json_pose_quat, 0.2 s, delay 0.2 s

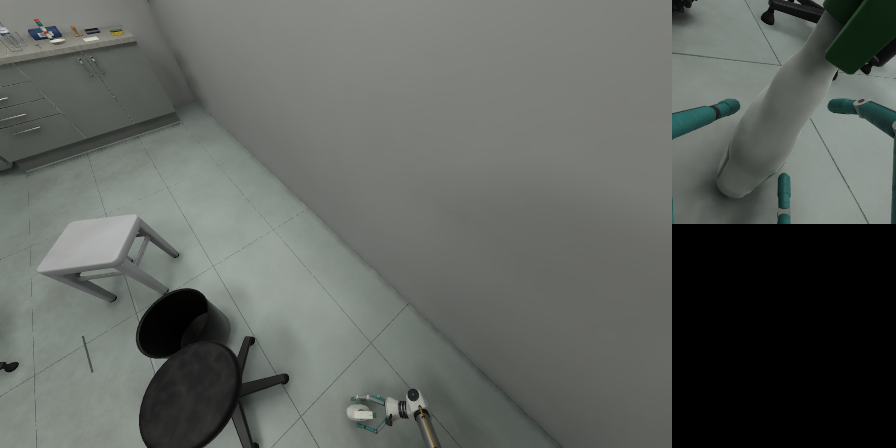R 475 -110 92, 16 85 -50, 98 -19 1, 108, tips 0 -60 199, 52 30 199, -53 30 199. Base. Head -10 52. Camera 532 -19 1454, 60 -10 -79, -17 -99 0
{"arm": {"position": [0.475, -0.110, 0.092], "rotation": [0.318, -0.665, -0.553, -0.389], "gripper": 0.108, "thumb": [0.000, -0.060, 0.199], "index": [0.052, 0.030, 0.199], "middle": [-0.053, 0.030, 0.199]}, "base": [0.000, 0.000, 0.000], "head": [-0.173, 0.909]}

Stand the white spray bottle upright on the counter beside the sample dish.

{"arm": {"position": [0.475, -0.109, 0.092], "rotation": [0.318, -0.665, -0.553, -0.388], "gripper": 0.095, "thumb": [0.000, -0.052, 0.199], "index": [0.046, 0.026, 0.199], "middle": [-0.046, 0.027, 0.199]}, "head": [-0.172, 0.908]}
